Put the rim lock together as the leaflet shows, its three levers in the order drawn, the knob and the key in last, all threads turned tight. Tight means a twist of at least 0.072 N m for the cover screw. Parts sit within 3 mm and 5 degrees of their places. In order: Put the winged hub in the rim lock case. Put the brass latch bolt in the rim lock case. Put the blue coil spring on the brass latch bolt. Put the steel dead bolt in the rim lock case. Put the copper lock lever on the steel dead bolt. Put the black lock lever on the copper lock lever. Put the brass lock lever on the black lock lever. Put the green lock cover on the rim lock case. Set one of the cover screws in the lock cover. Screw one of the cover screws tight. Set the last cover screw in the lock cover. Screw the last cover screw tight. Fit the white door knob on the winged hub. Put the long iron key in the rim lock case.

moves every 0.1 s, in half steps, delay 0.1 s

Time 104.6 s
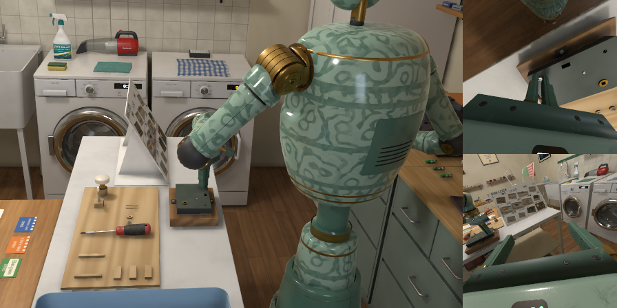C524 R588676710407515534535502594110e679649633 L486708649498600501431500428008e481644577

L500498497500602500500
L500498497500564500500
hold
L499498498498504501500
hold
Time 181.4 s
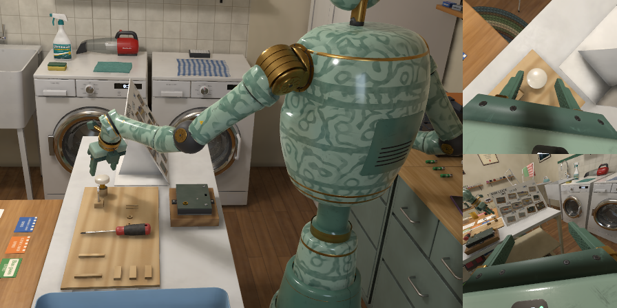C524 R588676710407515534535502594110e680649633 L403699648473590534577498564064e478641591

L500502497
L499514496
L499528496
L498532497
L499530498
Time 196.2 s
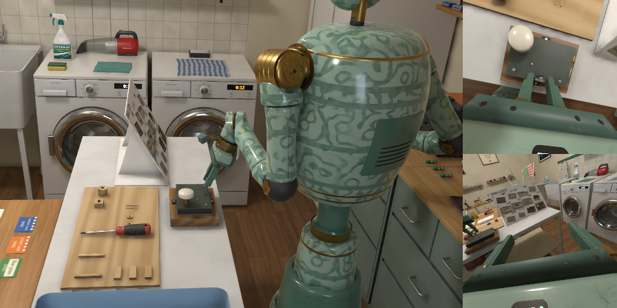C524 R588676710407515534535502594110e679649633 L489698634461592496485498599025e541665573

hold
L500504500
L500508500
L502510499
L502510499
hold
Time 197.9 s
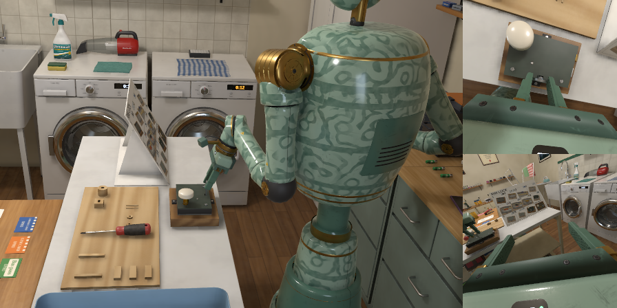C524 R588676710407515534535502594110e679649633 L489700634462592496485498599039e540665572

L500500500
hold
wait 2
L500466500e509500511
L500438500502500499500e507502519
L500452500e474502502
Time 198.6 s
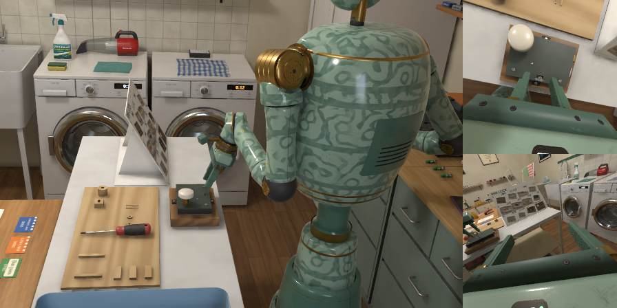C524 R588676709407515534535502594110e679649633 L489694634462592497485497599040e541665574

L500482500e437502480
Le416498469
Le410492471
Le408486475
Le404480481
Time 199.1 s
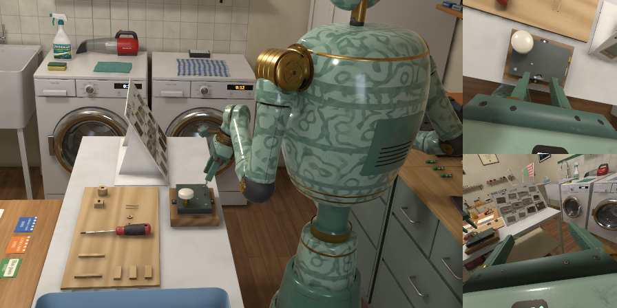C524 R588676709407515534535502594110e680649633 L489692634462592497485497599040e521663567

L497500500e399472484
Le394464491
L499496498502500496530e398456493
L502470493511502489500e422458477
L506444488521504479500e447460458
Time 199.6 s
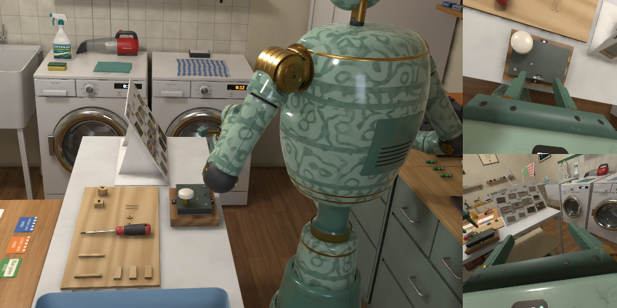C524 R588676710407515534535502594110e679649633 L489689634464593501486494599070e497654564

L509436485526504475500
L510438487526504475500
L509444488514504476500e452454467
L510450490502502476500
L505470494496500485500
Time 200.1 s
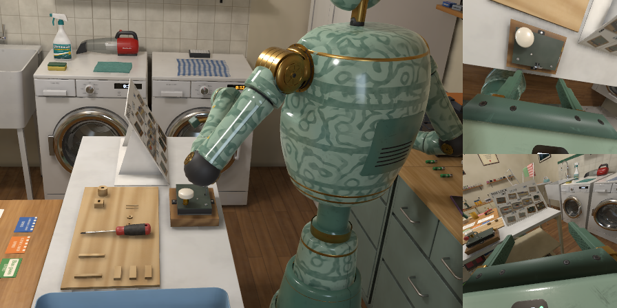C524 R588676709407515534535502594110e680649633 L492674630485598516486482597070e486644554

hold
hold
hold
hold
hold
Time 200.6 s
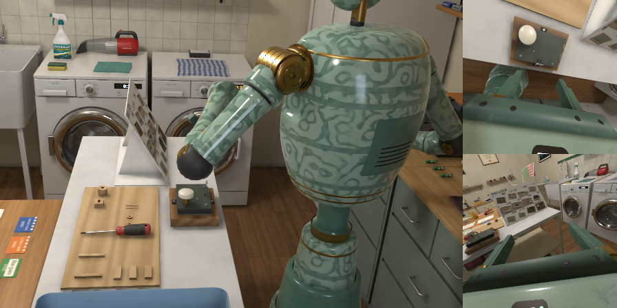C524 R588676709407515534535502594110e680649633 L492673630488598515486483598070e484642555

hold
L500498500
hold
hold
hold
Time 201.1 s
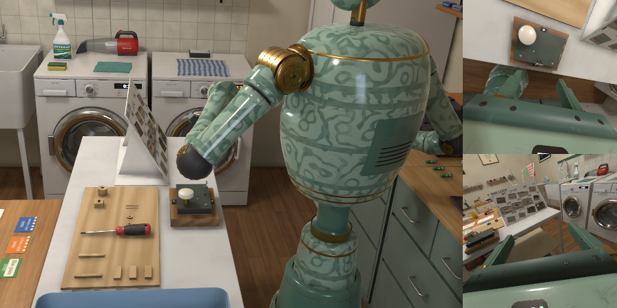C524 R588676709407515534535502594110e680649633 L492673630488598515486483598070e484642555

done
